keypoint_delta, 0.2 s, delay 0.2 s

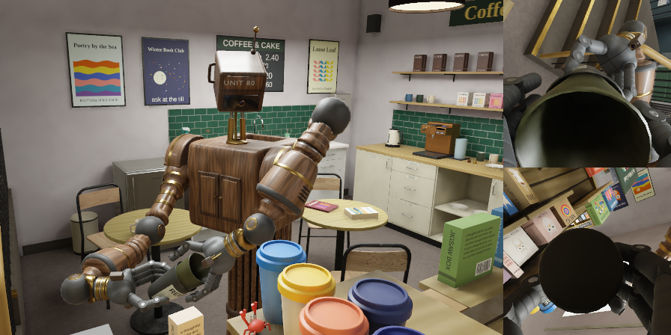R -216 536 943, 100 -5 -1, -2 -42 91, 60, tips 0 -41 144, 23 31 146, 0 37 147, -23 33 147. L -161 495 925, -79 60 13, -52 -77 39, 91, tips 0 56 145, 23 -54 147, 0 -54 147, -23 -54 147. Camera 1726, 0 22 97, 100 -1 0

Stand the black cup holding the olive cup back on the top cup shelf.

R500500500499493514499506487t500525495i500485496m500487498r500486497 L500500500506510495493490505t500492500i500506500m500506500r500506500
